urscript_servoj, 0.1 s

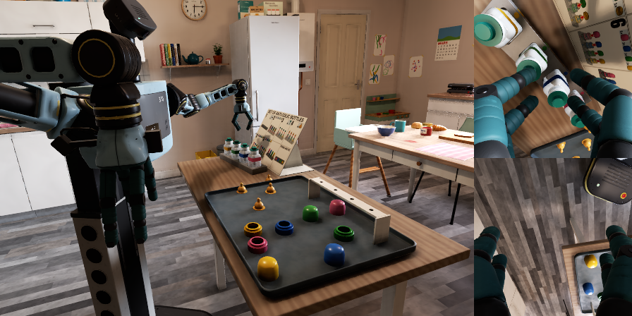R joints 46 124 -38 123 -64 88 80, 291 -448 294, 0 -1 -100, -34 94 -1, 112, tips 19 -66 131, 19 66 131, -19 66 131, -19 -66 131. L joints -40 71 65 71 -110 104 -37, 263 704 196, 5 -2 -100, 100 2 5, 36, tips 18 26 131, 19 -26 131, -19 -26 131, -19 26 131. Torso joints 732. Base. Camera 527 -804 492, -19 94 -29, 98 19 -5
servoj([0.8054, 2.1616, -0.6668, 2.1499, -1.1216, 1.5340, 1.3917]) # right
rq_move(0) # right
set_thumb([0.019, -0.066, 0.131]) # right
set_index([0.019, 0.066, 0.131]) # right
set_middle([-0.019, 0.066, 0.131]) # right
set_ring([-0.019, -0.066, 0.131]) # right
servoj([-0.7032, 1.2339, 1.1411, 1.2305, -1.9136, 1.8232, -0.6439]) # left
rq_move(174) # left
set_thumb([0.018, 0.026, 0.131]) # left
set_index([0.019, -0.026, 0.131]) # left
set_middle([-0.019, -0.026, 0.131]) # left
set_ring([-0.019, 0.026, 0.131]) # left
set_torso([0.732])
set_base([0.000, 0.000, 0.0000])

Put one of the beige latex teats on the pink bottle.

servoj([0.8058, 2.1617, -0.6691, 2.1498, -1.1219, 1.5326, 1.3907]) # right
servoj([-0.5210, 1.3423, 0.8969, 1.3523, -1.8247, 1.7787, -0.7557]) # left
rq_move(173) # left
set_middle([-0.019, -0.025, 0.131]) # left
set_ring([-0.019, 0.025, 0.131]) # left
set_base([0.000, 0.000, -0.0001])
